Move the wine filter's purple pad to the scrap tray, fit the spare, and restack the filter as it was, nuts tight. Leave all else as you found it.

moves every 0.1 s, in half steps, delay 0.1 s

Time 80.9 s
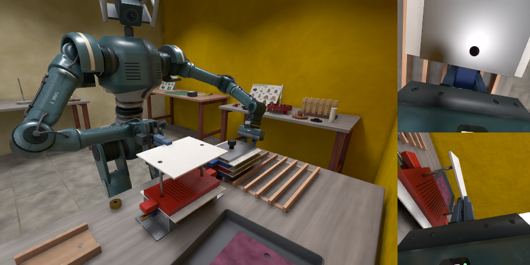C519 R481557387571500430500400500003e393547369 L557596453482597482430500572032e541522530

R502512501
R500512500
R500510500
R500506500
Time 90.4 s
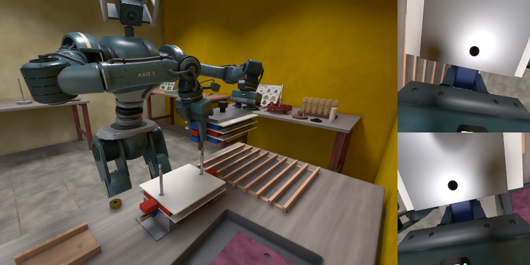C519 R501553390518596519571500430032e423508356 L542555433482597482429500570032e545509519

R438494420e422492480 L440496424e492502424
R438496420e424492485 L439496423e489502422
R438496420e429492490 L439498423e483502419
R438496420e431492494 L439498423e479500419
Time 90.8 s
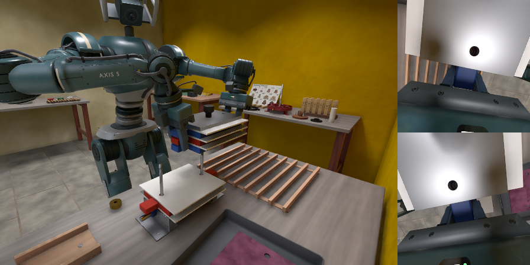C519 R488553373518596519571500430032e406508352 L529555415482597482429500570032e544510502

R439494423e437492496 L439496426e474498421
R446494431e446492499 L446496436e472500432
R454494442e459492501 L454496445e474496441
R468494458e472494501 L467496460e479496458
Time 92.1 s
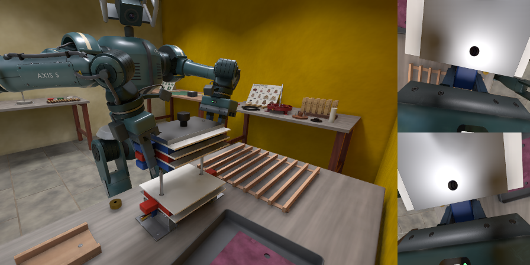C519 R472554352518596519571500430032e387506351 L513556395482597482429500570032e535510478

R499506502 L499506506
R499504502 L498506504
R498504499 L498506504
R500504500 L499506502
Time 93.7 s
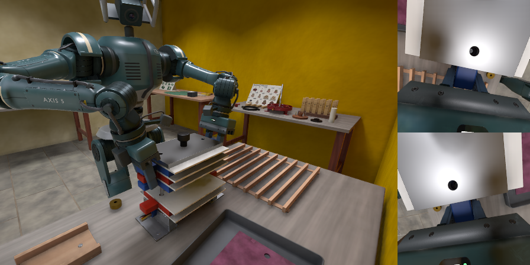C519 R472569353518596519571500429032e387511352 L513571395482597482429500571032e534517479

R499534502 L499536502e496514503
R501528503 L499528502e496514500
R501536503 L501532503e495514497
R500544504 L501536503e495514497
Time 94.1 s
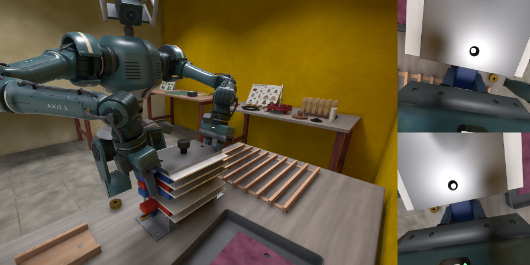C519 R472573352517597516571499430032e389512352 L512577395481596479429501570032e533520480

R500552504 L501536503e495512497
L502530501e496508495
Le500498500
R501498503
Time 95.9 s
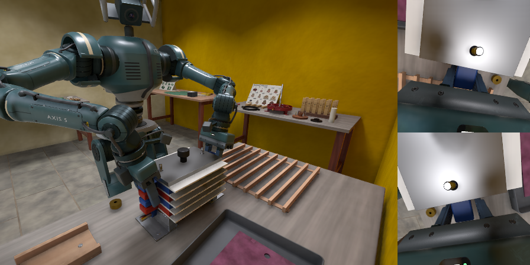C519 R472579352519596518571499429048e388515353 L513582395482597482429500571032e532522479

hold
hold
hold
L500500500
R494500495499500502500 L508498506
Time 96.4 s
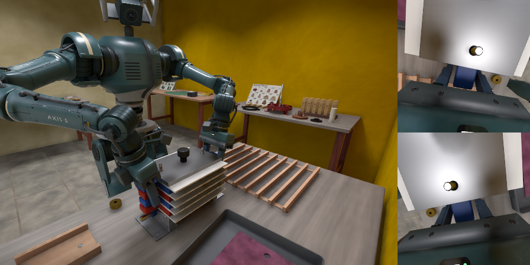C519 R472580352519596518571499429048e388515353 L513582395482597482429500571048e532522479

R485498485 L519496516
R474494473499502502500 L532494530
R463490463 L540490541
R451488468500498500500 L528488555500494500500
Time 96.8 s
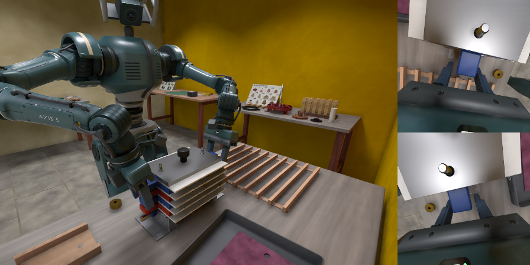C519 R467578347518597518570500429048e384513353 L519580401482597482429500571048e535522485

R443488484499492502500 L502488566503486499500
R434490511496484503500 L473494574508474497500
R425494535495476502500 L450504578511464497500
R430506552489466503500 L436522566516454495500e504508522
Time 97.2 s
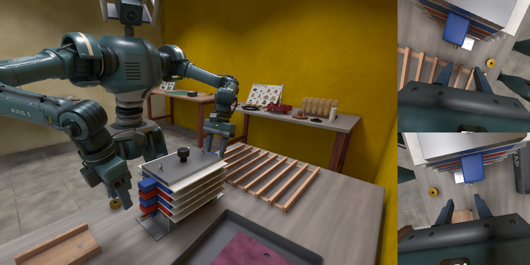C519 R452577349515597517578499437048e372509355 L514579417487598483417499556048e540522498

R445522562487452504500 L432538544522444493500
R464534560486442506500 L435546525522440493500
R476540555483440507500 L436548519519440494500
R484538553484444505500 L449538516516452495500
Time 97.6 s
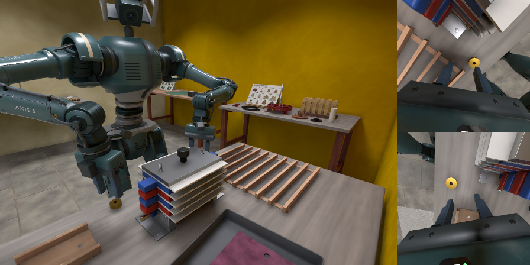C519 R444582360507599511595497468048e367509357 L501587424496600493402498522048e538525495

R487536547487448504500e520512497 L465526511512466495500
R490530537488458505500 L482514504506480497500
R495520527492470503500 L490506502
R496512516496484503500
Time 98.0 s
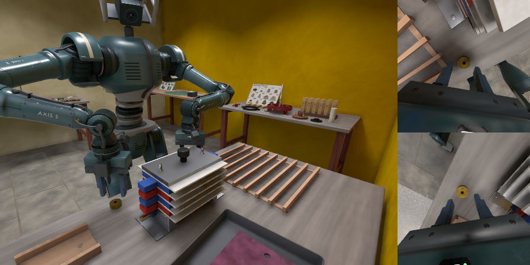C519 R441589369501600501600499503048e370511356 L495592425501600500400501500048e533531489

L500500500
hold
hold
hold
R500510500 L501510498
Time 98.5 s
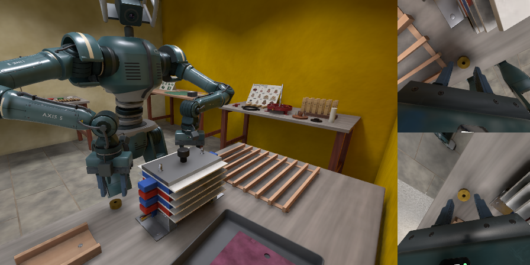C519 R441591371500600500600500508048e371513356 L495592426500600500400500500048e533531489

R503522499 L502522496
R502530501 L502530496
R500532500 L504532497
R500530500 L500530500
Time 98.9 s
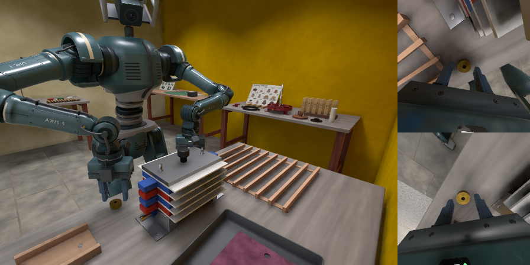C519 R441595371500600500600500507048e372514356 L495597425500600500400500500048e532533489

R500524500 L500524500
R500514500 L500514500
hold
hold
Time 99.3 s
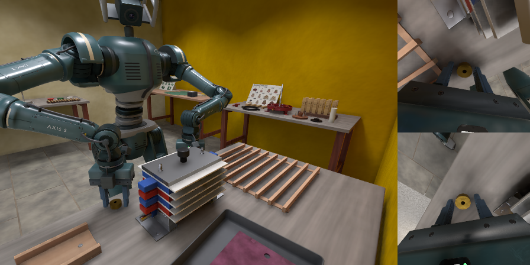C519 R441600370500600500600500507048e373516356 L495601425500600500400500500048e531535490

R500498500500500500475 L500500500500500500475
hold
R500500500
hold
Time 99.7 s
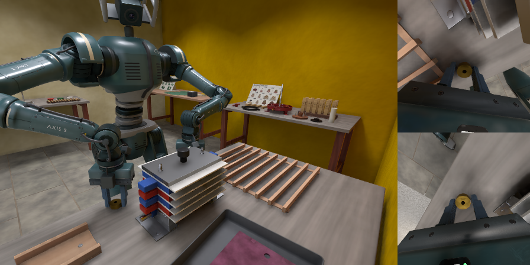C519 R441600370500600500600500507033e373516356 L495601425500600500400500500034e531535490

hold
hold
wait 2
R500486500500494500500 L500484500500492500500
R500468500500488500500 L500466500500484500500
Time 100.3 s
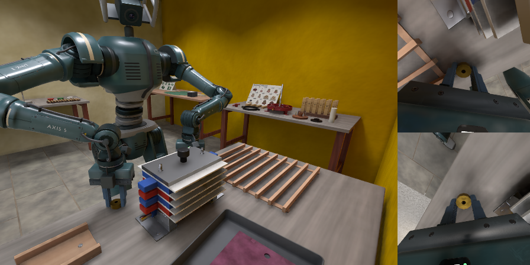C519 R441599371499600500600501508032e373516356 L495601425500600500400500499032e531535490

R501442498501480498500 L500440500500476500500
R500424500500472500500 L500420500500468500500e513472496
R501408498500466500500 L500406500502462501500e516466495
R501400498500462500500 L499400502502458501500e514466491
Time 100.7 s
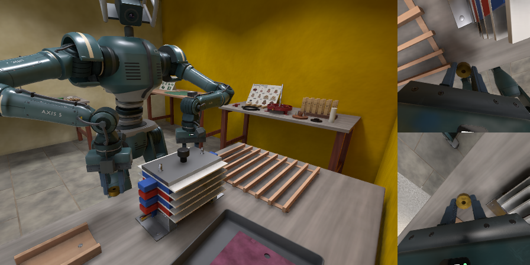C519 R441583370500600500596500528032e370510356 L495584425500600500403500475032e534529489

R501398498500462500500 L500396500500454500500
R504400497500460500500 L503396495500452500500
R520404492502454501500 L507404479502446501500e509436469
R539412486502448501500 L510416460502440501500e510412460
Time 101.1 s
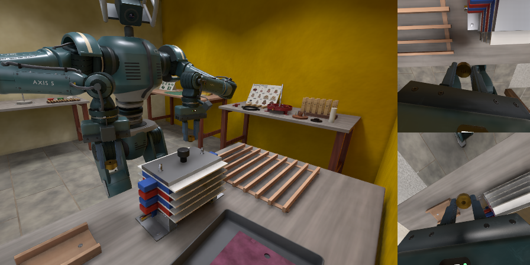C519 R442563370500600500585500553032e368505356 L495564424500600500416500446032e535524487

R564430481502442501500 L516434439502436501500e496432455
R582450477500440500500 L521454425499434502500e479464449
R593470472501440498500 L525470414500434500500e471476447
R596482471501442498500 L526482407500436500500
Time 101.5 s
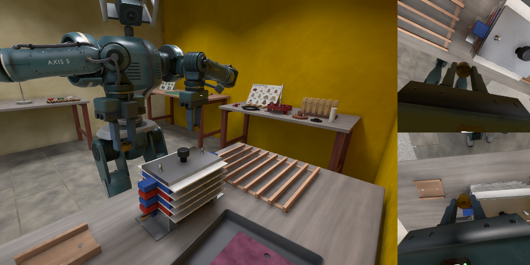C519 R457549366499600500554500584032e381503352 L499551410500600500451500413032e534510477

R588488474501448498500 L524488411500442500500
R577490477501454498500e572492499 L523490422498448499500
R558492483499466497500 L517492441498460499500
R538496488498478499500 L511494461498474499500
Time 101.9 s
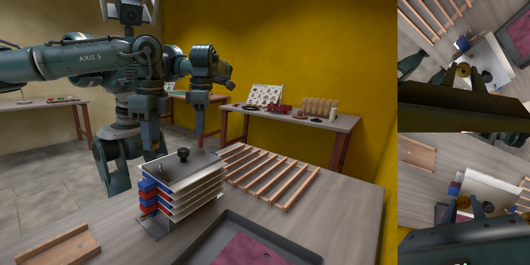C519 R475546360500600501520499598032e400503351 L505548392499600501491501400032e525506464

R519498494 L506498480498488499500
R505498498500496500500 L502500492
hold
hold
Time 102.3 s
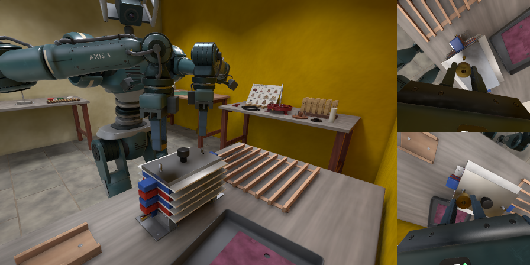C519 R478546359500600500512500599032e405502351 L506548388500600500500500400032e522504460

hold
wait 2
R499500502
hold
hold
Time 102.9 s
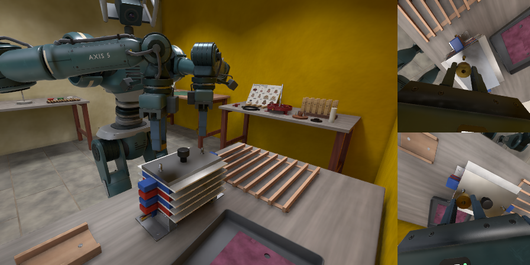C519 R478546359500600500513500599032e404502351 L506548388500600500500500400032e522504460

R498500499
hold
R500506500 L500506500
R500518500 L502516501
R500530500 L502528501
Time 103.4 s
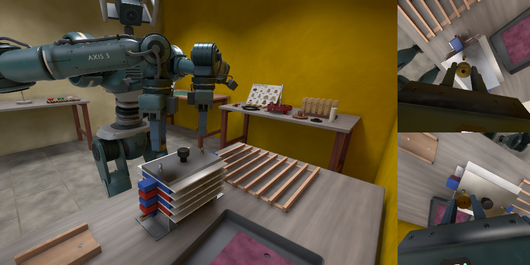C519 R478546359500600500513500599032e404503351 L506548388500600500500500400032e522505460

R500536500 L502536501
R499534502 L500536500
R499526502 L500528500
R500518500 L500518500
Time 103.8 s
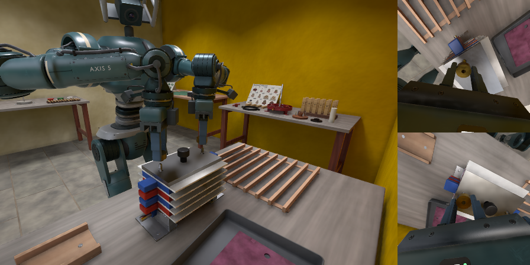C519 R478554359499600500513500599032e404506351 L506556388500600500499500400032e522509461

R500514500 L500514500
R500510500 L500510500
hold
hold
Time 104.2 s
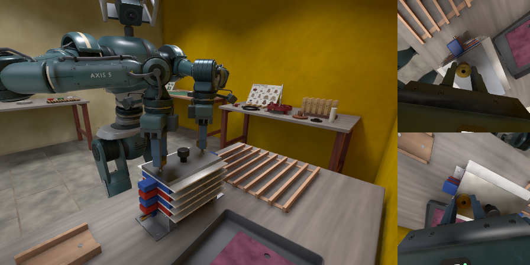C519 R478557359500600500513500599032e404507352 L506558388500600500499500400032e521510461

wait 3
L500506500
L502504501
hold
L501504498
L498502499
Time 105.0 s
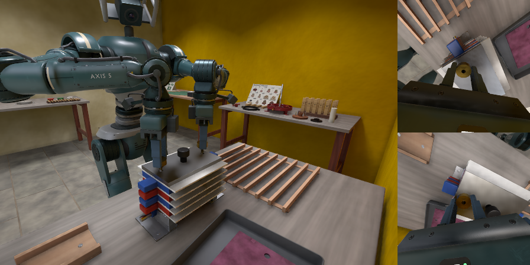C519 R478557359500600500513500599032e404507352 L506559388500600500499500400032e522510461

L497500501
hold
L497504501
L498506499
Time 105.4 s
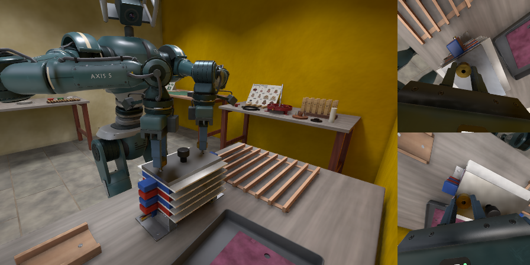C519 R478557359499600500513500599032e404507352 L506559388500600500500500400032e521510461

L500506500
L500504500
L500504500498500499500
L500504500
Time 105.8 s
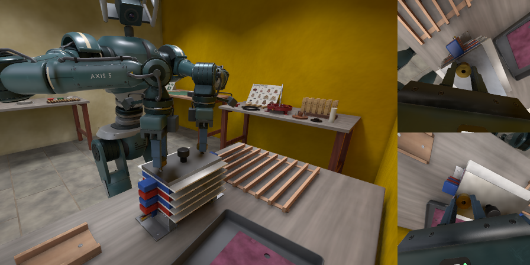C519 R478557359500600500513500599032e404507352 L506561388500600500499500400032e521511461

L500504500
L500506500
L500506500
L500504500
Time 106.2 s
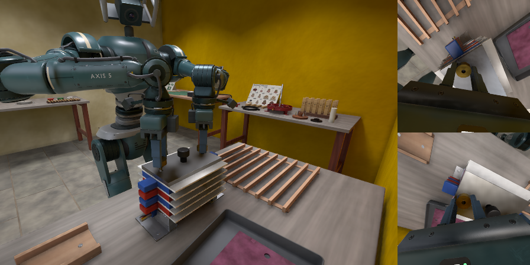C519 R478557359500600500513500599032e404507352 L506562388500600500499500400032e521512461

L500506500
hold
L500508500
hold
L499506502502500501500
hold
hold
L500500500500500500500
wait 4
R500508500
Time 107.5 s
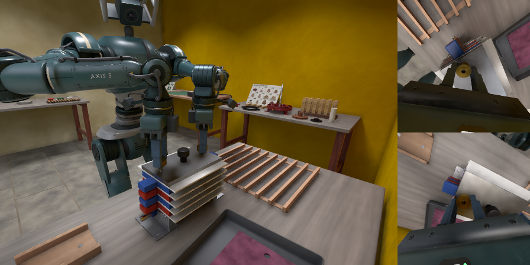C519 R478557359500600500513500599032e404507352 L506562388500600500499500400032e521512461

R500516500 L500502500
R500516500
R499510502500508500500 L500504500500508500500
R500508500500546500500 L500504500500546500500
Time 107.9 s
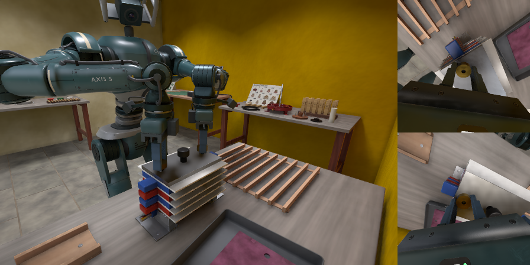C519 R478559359500600500515500599032e404508352 L506562388500600500497500400032e521512461

R500508500499588502500 L501504498500588500500
R500508500499608502500 L499504497500608500500
R500508500497612501500 L498504499498612499500e503492499
R500508500496612503500 L498504499498612499500
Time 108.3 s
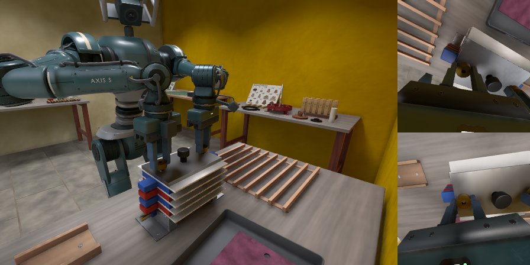C519 R478559359500600501570499572032e403509352 L506562388500600500440500420032e521511461

R500508500498612504500e502504501 L498504499498612499500
R500508500498612504500e502504501 L500504500498612499500
R500508500496612503500e502504501 L500504500498612499500
R500508500496612503500 L499504502498612499500
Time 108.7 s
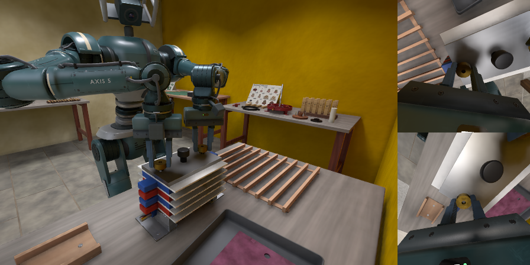C519 R478559359501600501600499497032e403510352 L506562388500600500400500491032e521509461

R500508500498612504500 L499504502498614499500
R500508500500612504500 L499504502498614499500e505490503
R500508500500614504500 L499504502498612499500
R502508501500614504500 L499504502498612499500
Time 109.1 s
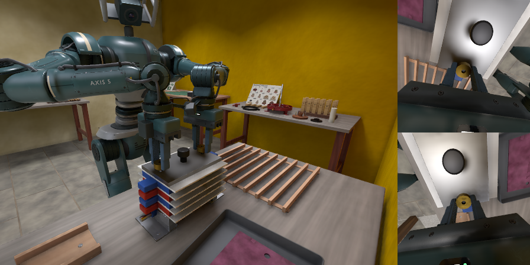C519 R478559359501600500565499424032e403512352 L506562388500600500427500568032e522507461

R502508501500612504500e506502501 L501504503498612499500
R502508501500612504500e502504501 L502504501498612499500
R500508500499612502500e505510503 L502504501498612499500
R501508498499612502500e501512503 L502504501496612498500
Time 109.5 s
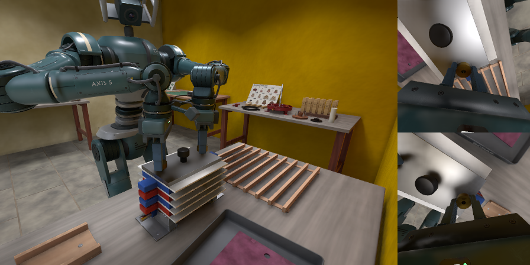C519 R478559359500600500487500401031e404513353 L505562388500600500501500600032e522506461

R501508498499612502500e501510503 L502504501496612498500
R501508498499614502500e501510503 L502504501496614498500
R501508498498614504500e505510503 L502504501497614501500
R501508498498612504500e505510503 L503504499497612501500
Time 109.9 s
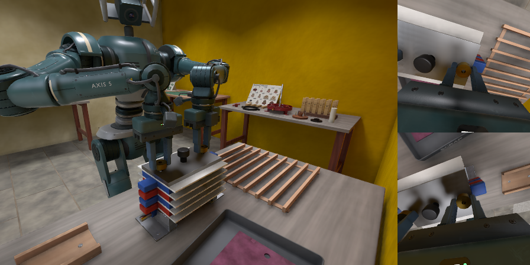C519 R478559359500600501418501443031e403514353 L506562388501600501575499566032e522505461

R501508498496604503500 L503504499497604501500
R501508498496566503500 L501504498497566501500
R499508497498526504500
L501504498499506502500
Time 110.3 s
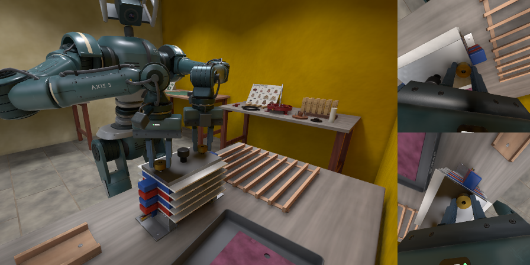C519 R478560359501600501400501499031e403516353 L506562388501600500599499513032e522504461

hold
hold
R501500498500500500500 L501500498500500500500
hold
hold
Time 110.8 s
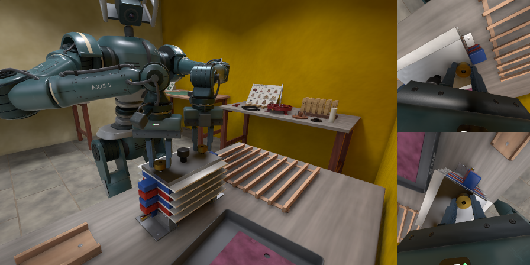C519 R478560359501600501400501501031e403516353 L506562388501600501599499512032e522504461

hold
R500500500 L500500500
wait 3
R500500500499492502511 L500500500499492502510
R499504497499454502500 L501502498499454502500
R499506497499412502500 L501504498499412502500
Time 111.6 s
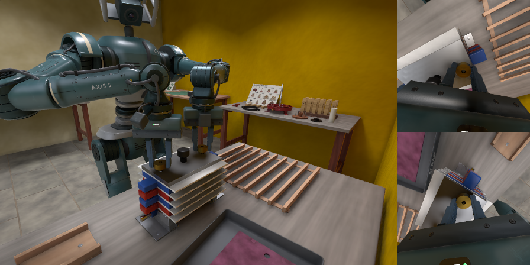C519 R478560359501600501400501498032e403516353 L506562388501600500599499514032e523504461

R500504500500394500500 L500504500499394502500
R500502500500390500500 L500502500500390500500e500502500
R500500500502390501500 L500500500500390500500
R499500502503390499500 L500498500500390500500
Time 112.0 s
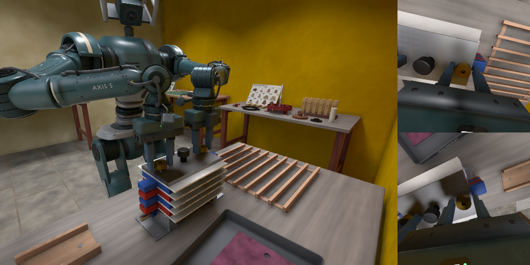C519 R478560359500600500427500432042e404515353 L506562388500600500565500576042e523506461

R499500502503390499500e497486496 L500500500501390503500
R500498500503390499500 L500500500501390503500
R501498498503390499500 L500500500502390501500e498502499
R500500500501388498500 L500500500502388501500
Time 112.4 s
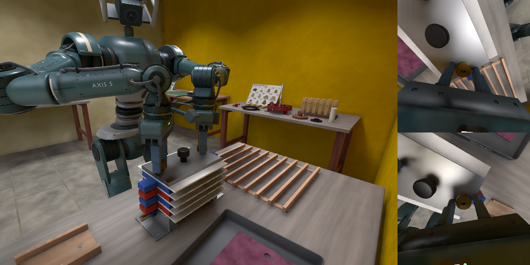C519 R478560359500600500500500400042e404513353 L506562388500600499488501599042e522508461

R500500500501388498500 L500500500500388500500
R500500500503390499500 L500500500500390500500
R500500500503390499500 L500500500502390501500e498502499
R500500500501390498500 L501500498502390501500
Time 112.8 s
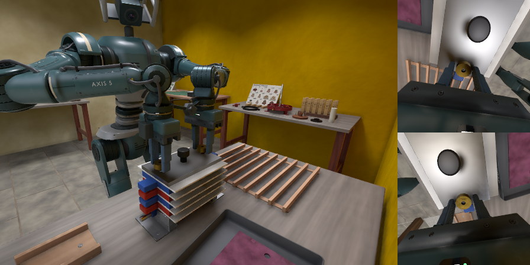C519 R478560359500600500574501433042e404512352 L506562388500600499418501558042e522509462

R500498500501390498500 L501498498500390500500
R500498500501390498500e501488498 L500500500500390500500
R500500500503390499500 L499500502501390503500
R500500500503390499500 L498500499501390503500
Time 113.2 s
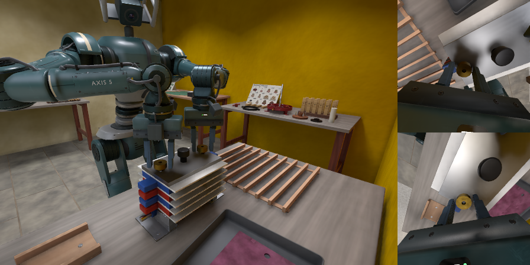C519 R478560359500600500600500509042e403510352 L506562388501600500402501479042e522510461

R499500502503390499500 L500500500500390500500e498508499
R500498500501390498500 L500500500500390500500
R500498500501390498500 L500500500502390501500
R500500500501404498481 L500500500502404501481
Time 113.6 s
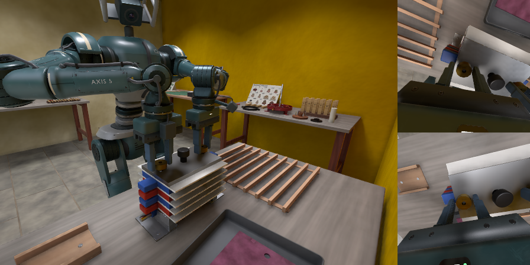C519 R478560359500600500560500580042e403510352 L506562388500600499450500414042e521512461

R500500500500480500500e498494499 L500500500500480500500e502496501
R498500499499564502500 L500500500498564499500
R500500500499604502500 L500500500498604499500
R500500500497610501500 L500500500498610499500
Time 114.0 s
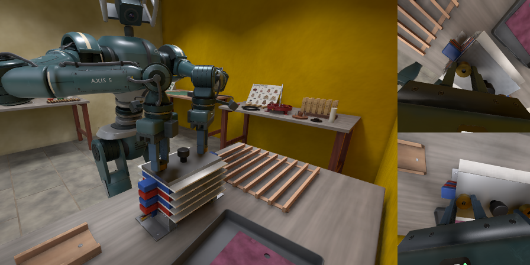C519 R478560359500600500546500589033e403509352 L506562388500600500465500406033e521512461

R498500499496610503500 L500500500498610499500
R498500499498610504500e503500499 L500500500498610499500e504486500
R498500499498610504500 L500500500498610499500
R498500499497610505500 L500500500498610499500
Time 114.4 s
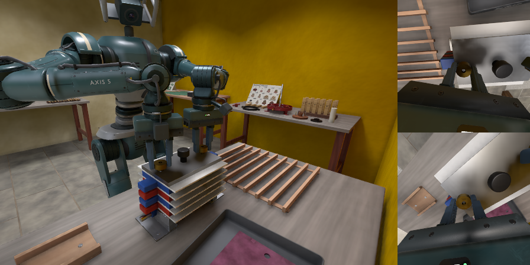C519 R478560359501600501597499526033e403510352 L506562388500600500407500463032e521510461

R498500499497610505500 L500500500498610499500
R498500499497610505500 L502500501498610499500
R498500499499610506500e506500501 L502500501498610499500e505488503
R498498499500610504500 L502498501498610499500
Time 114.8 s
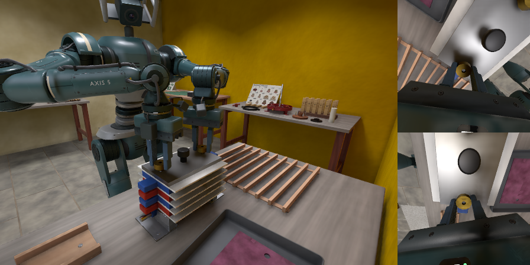C519 R478560359501600500579499438033e403512352 L506562388500600500415500552032e522508461

R498498499500610504500 L502498501498610499500
R498498499500610504500 L500498500496610498500
R498498499500610504500 L500498500496610498500
R498496499500610504500 L500498500496610498500e505486503
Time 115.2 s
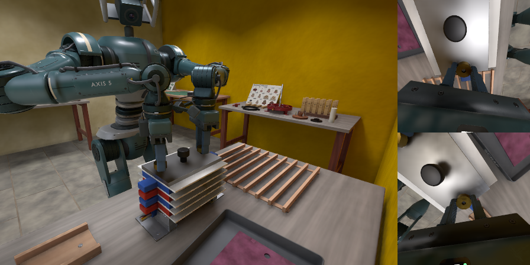C519 R478560359501600500518499402033e403513353 L506562388500600501470499596032e522508461

R498496499498610504500 L500496500496610498500
R498496499499610502500e502502501 L500496500496610500500
R498496499498610504500 L500496500496610500500
R498496499498610504500 L500496500497610501500
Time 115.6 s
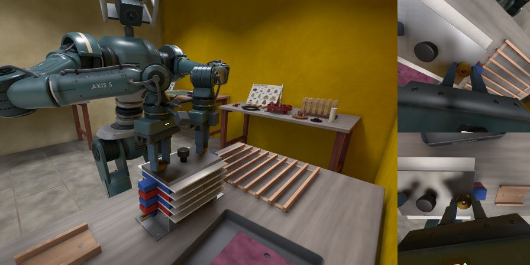C519 R478560359501600501440501420033e403515353 L506562388501600501550499586032e522506461

R498494499498610504500 L500496500497610501500
R498494499497602505500e506500501 L500494500497602501500
R498494499497564505500 L500494500497564501500
R498494499498524504500
